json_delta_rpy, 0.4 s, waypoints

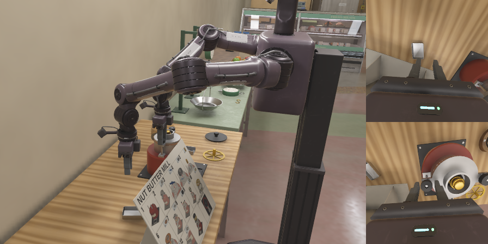R 494 72 189, -1 -1 -100, -2 -100 1, 38. L 542 319 173, 0 0 -100, 25 -97 0, 30. Base. Camera 98 1282 780, 23 -90 -37, -97 -26 3

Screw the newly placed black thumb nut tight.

{"right": {"position": {"x": 0.7, "y": 0.6, "z": -0.7}, "rotation": {"roll": 0.3, "pitch": 0.1, "yaw": 53.5}}, "left": {"position": {"x": 0.1, "y": -0.5, "z": 0.1}, "rotation": {"roll": 0.2, "pitch": -0.2, "yaw": -0.2}}, "base": {"forward": 0.8, "left": 0.2, "turn_left": 0.0}}
